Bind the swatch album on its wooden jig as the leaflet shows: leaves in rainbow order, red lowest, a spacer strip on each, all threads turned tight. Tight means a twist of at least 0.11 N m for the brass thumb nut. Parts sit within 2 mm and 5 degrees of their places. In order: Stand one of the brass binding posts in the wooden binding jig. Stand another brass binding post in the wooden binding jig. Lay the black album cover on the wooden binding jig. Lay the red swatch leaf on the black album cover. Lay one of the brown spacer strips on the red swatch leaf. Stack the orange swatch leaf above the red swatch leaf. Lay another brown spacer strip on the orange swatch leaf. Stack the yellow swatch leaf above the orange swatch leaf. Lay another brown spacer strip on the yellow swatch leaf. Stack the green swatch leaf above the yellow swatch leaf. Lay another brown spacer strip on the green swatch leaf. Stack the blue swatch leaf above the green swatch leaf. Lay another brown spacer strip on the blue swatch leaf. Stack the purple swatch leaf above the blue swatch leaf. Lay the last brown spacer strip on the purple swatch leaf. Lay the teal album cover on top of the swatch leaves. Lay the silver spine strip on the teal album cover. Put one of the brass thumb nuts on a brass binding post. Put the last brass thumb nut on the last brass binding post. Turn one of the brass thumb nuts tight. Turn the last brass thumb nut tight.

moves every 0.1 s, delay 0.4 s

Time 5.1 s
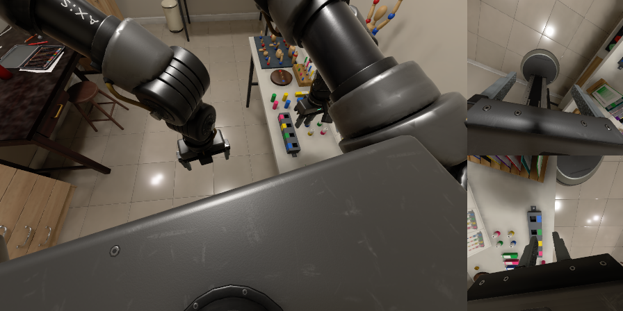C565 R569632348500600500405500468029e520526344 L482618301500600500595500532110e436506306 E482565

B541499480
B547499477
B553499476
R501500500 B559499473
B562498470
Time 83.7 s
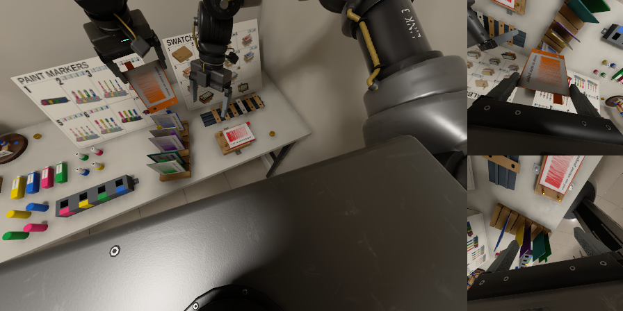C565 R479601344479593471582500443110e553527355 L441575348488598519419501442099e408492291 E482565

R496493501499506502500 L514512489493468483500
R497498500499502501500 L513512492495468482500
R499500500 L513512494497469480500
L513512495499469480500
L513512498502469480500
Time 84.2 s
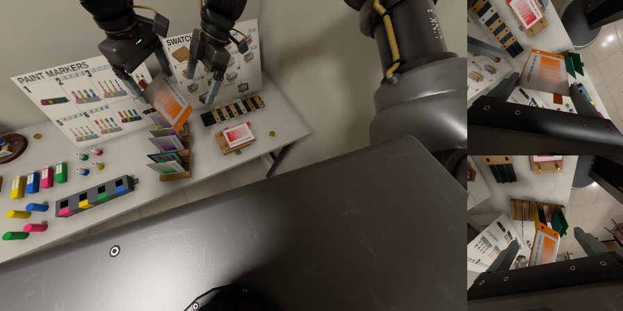C565 R475586346459587473555500416110e565527355 L451579338509600497467501406099e405498293 E482565

L512512500504470479500
L510509502506474481500
L508507503506477483500
L507506503506484488500
L505506502504490492500
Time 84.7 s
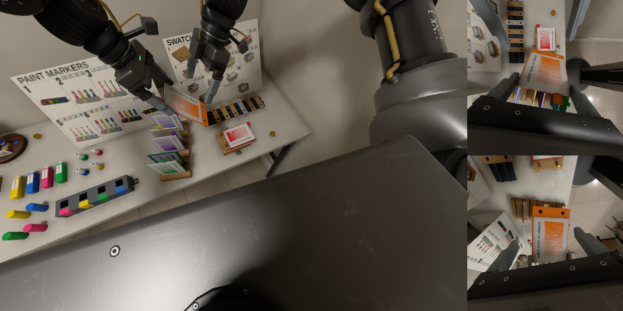C565 R475586346458587473554500416110e565527355 L458586336542590511525501403099e382517290 E482565

L503504501502495496500
hold
hold
hold
R497507497
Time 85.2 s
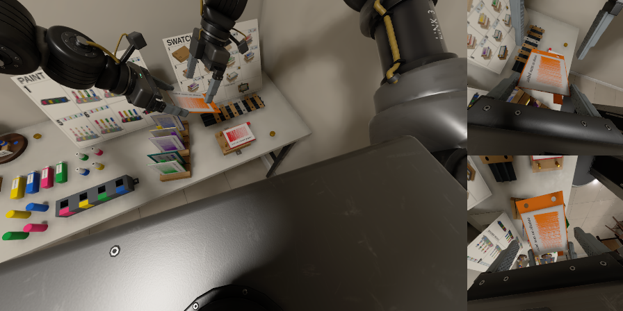C565 R475586346459587473554500416110e565527355 L462589337554577534554500416099e370533285 E482565

R493514495
R491518494501500500500
R491517494
R493515494
R495511496500501500500
R498506498
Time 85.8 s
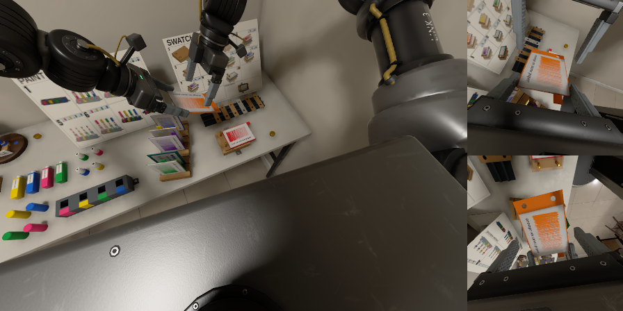C565 R473589345459587473554500416110e564529356 L462590337554576535554500416099e369534284 E482565

hold
hold
R500500500500500500494
hold
hold
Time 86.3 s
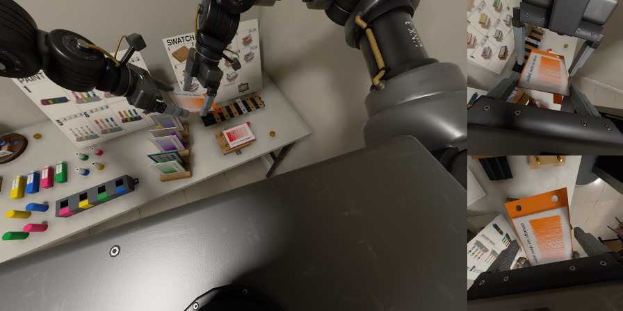C565 R470596343458587474554500416110e561534357 L462590337554577535554500416099e369534284 E482565

R500499499500500500494
hold
R500499500500500500494
R500500500
R500500500500500500494
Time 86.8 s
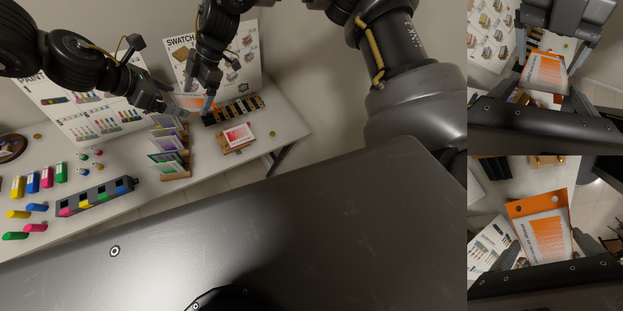C565 R470596343459587474554500416100e561534357 L462590337554577535554500416099e369534284 E482565

hold
hold
L500500500501500500511
hold
hold
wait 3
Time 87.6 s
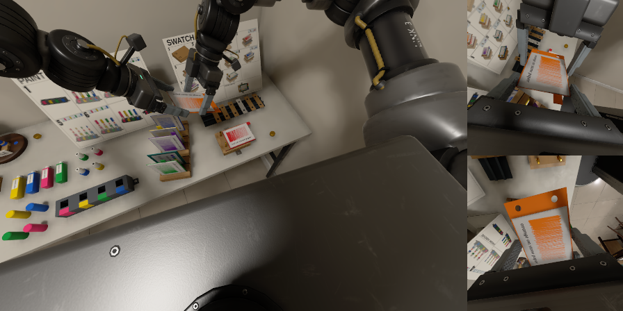C565 R470596343458587474554500416099e561534356 L462590337554576535554500416099e369534284 E482565

L498496498
L493490495
R501501499501497500500 L489480493
R504504497501491499500 L486470491
R507508496502484497500 L489460493
R511512495503477496500 L494451496e501468487
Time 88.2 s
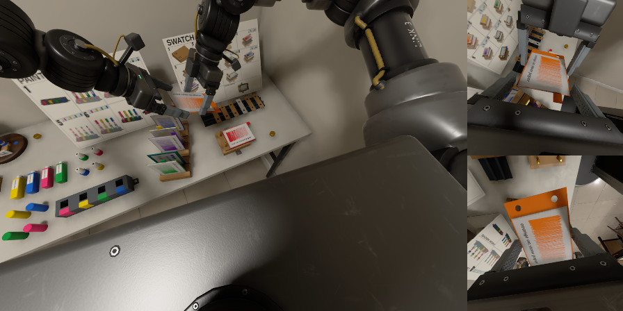C565 R470596343459587474554500416099e561534356 L461589337554576535554500416110e369534284 E482565

R514514496504471496500 L499445499e507463490
R517516497505467496500 L500442500499501501500e508463490
R518516499506465497500 L499442500499502501500e511465491
R517517501506464497500 L497443500499502502500
R516517502507464498500 L494456500498504504500
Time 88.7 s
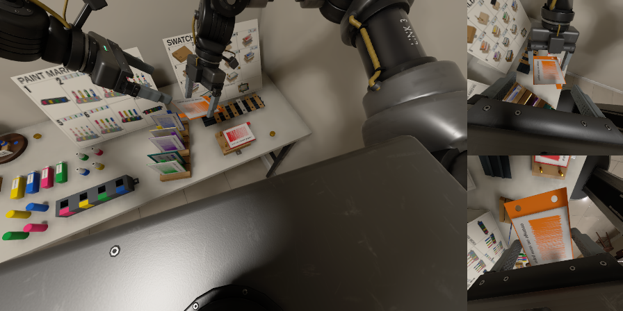C565 R474600341470590467575500434099e557532356 L456569334554576536554501416110e366524276 E482565

R517518503507464499500e477487492 L490478500497508506500
R517518505506464500500 L491495502496509506500
R516519506506463501500 L497500504497508505500
R516519506506463501500 L501501504499505503500
R515519506506464502500
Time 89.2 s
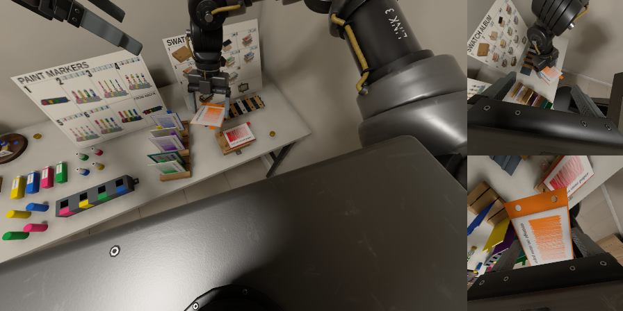C565 R483609342497594467600500492099e545526353 L454542334553579530550501413110e372505272 E482565

R515519506506464503500
R514519506505464504500 L500500499500500500500
R513520506504464505500
R514520506503464505500e504499501
R514520505503464505500
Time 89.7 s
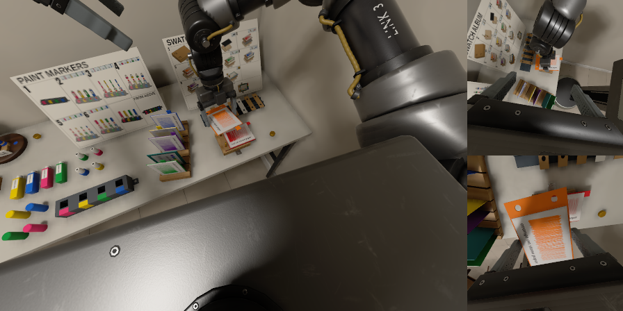C565 R491619345513597481582500557099e537522350 L452542335550583523541500409110e376501273 E482565

R513519504502464505500e513508506
R512519503501465505500e518516509
R511519503501465506500e520513508
R511517501500467506500e520513507
R510514500499470505500e522516507
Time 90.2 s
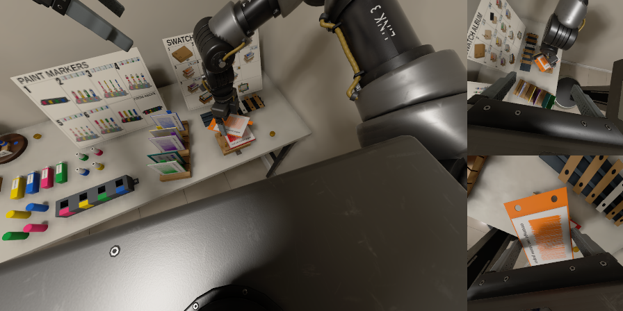C565 R498630348512599496529500596099e538523351 L452542335550583523541500409110e376501274 E482565

R508512499499476504500e517514505
R505510498499483502500e510509503
R503507498500490501500
hold
hold
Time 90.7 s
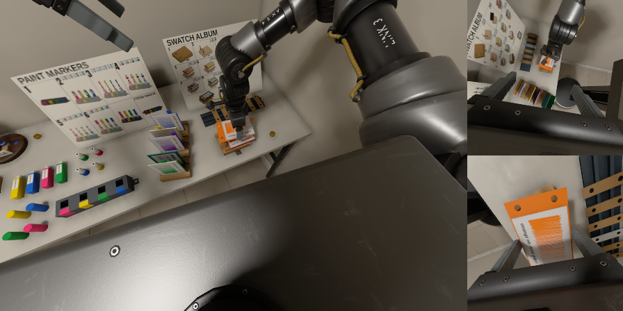C565 R504639349503600501470500595099e548530355 L452542335550583523541500409110e376501274 E482565

hold
R500501500499500501500
R499503500
R499504500
R500505500e503509502
R500506500e506513503
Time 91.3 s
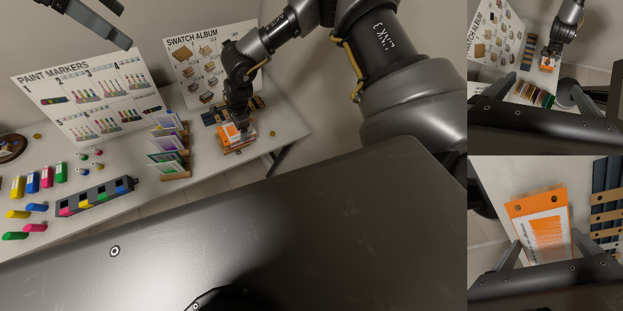C565 R505642348501600501458500591099e551533356 L452542335550583523541500409110e376501274 E482565

R500506500e503513502
R500509500
R500511500
R500512499
R500510500
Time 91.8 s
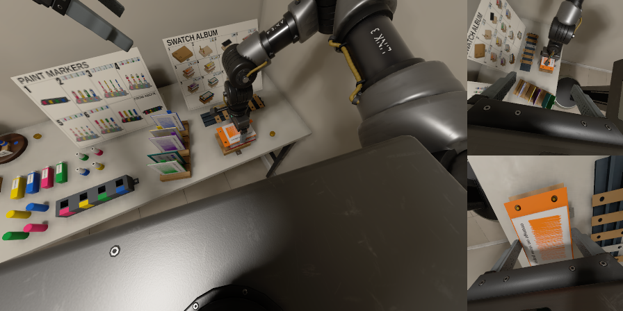C565 R505644348500600500458500591099e553537357 L452542335550583523541500409110e376501274 E482565

R500509500
R500507500
hold
hold
hold
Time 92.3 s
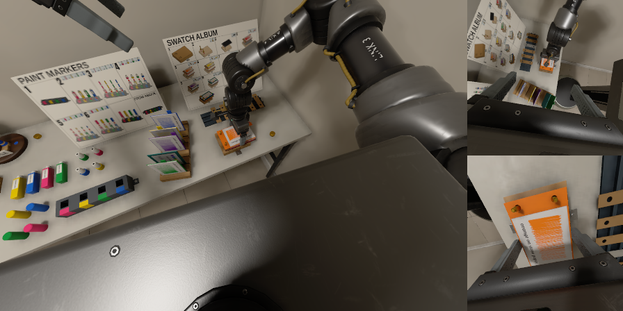C565 R505650348500600500458500591099e552543357 L452542335550583523541500409110e376501274 E482565

R500500500500500500511
hold
hold
hold
hold
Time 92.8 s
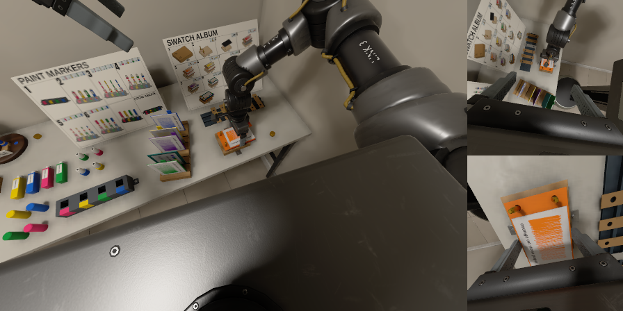C565 R505652348500600500458500591099e552544357 L452542335550583523541500409110e376501274 E482565

hold
R500491499
R499481500500501500500
R495473503500505500500
R490470507500511500460
R482475516500520499460
R476484524500529499460
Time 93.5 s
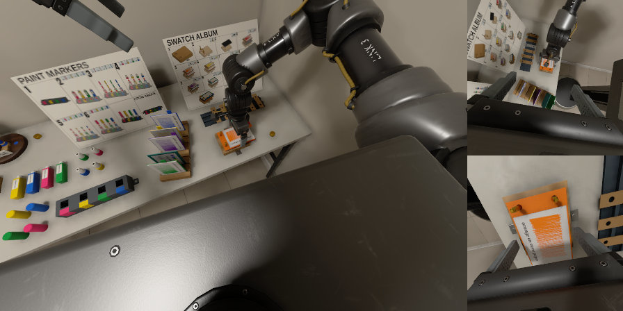C565 R505649348500600500458500591110e552543357 L452542335550583523541500409110e376502274 E482565

R474490528500534499460 L499500500
R477493528500534499460
R480495528500534499470
R483498527500534499500
R483503526500534499500
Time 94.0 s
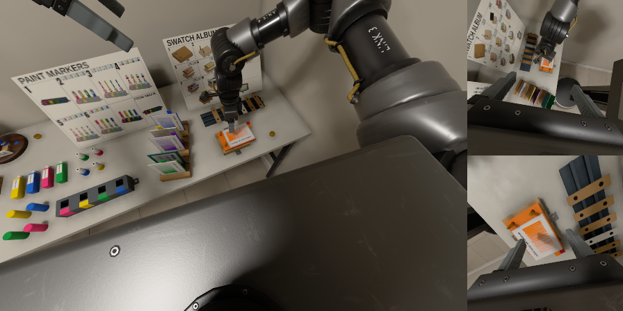C565 R496637356501600500492500600073e549536356 L452542335550583523541500409110e376501274 E482565

R485508526501533500500
R485513525501533500500
R486516523501533500500
R488519519502530501500
R491520515502524501500
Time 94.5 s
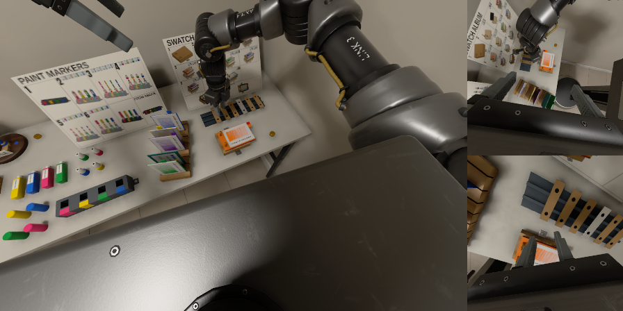C565 R486637371502600498553501585035e538541354 L452542335550583523541500409110e376501274 E482565

R494519510502517501500
R496515506502510501500
R498509502501505500500
R499503500501501500500
hold
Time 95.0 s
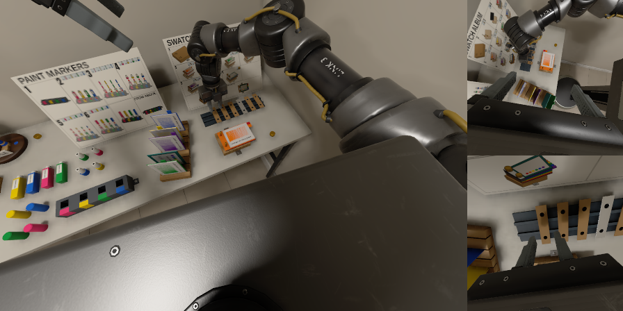C565 R479646381500600498588500547035e528552351 L452542335550583523541500409110e376501274 E482565

hold
R500509500
R500517500
R500519500
R500514500
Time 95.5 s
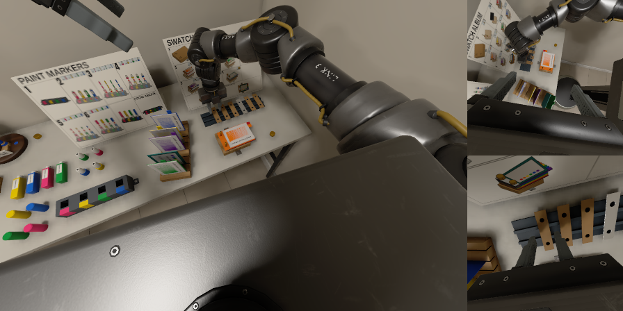C565 R479649382500600500591500541035e526556350 L452542335550583523541500409110e376501274 E482565

hold
R501502500
hold
R500500500500500500494
hold
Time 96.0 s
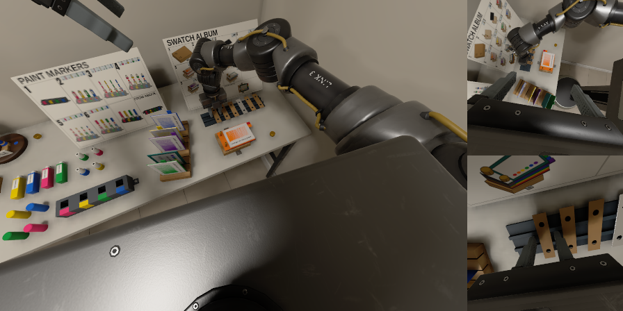C565 R479656382500600500591500541035e524561349 L452542335550583523541500409110e376501273 E482565

R500500500500500500494
R500500500
R500500500500500500494
hold
R500500500500500500494
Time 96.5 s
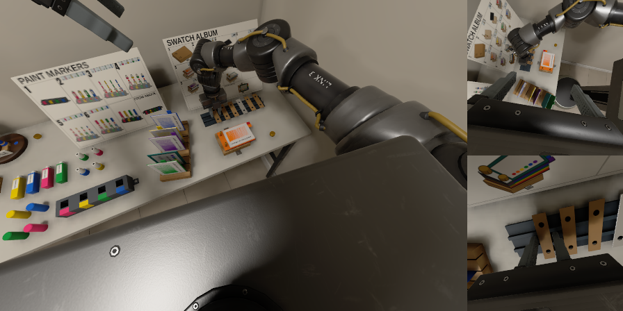C565 R479657382500600500591500541029e524561349 L452542335550583523541500409110e376501274 E482565

hold
R500500500500500500494
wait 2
R500490500 L499508499499506502500
R500478499 L498518499499512504500
R501466493499500500500 L496529498499518506500
R503461483e518468509 L495537497498524507500
R506464467e526467510 L494544496499529508500
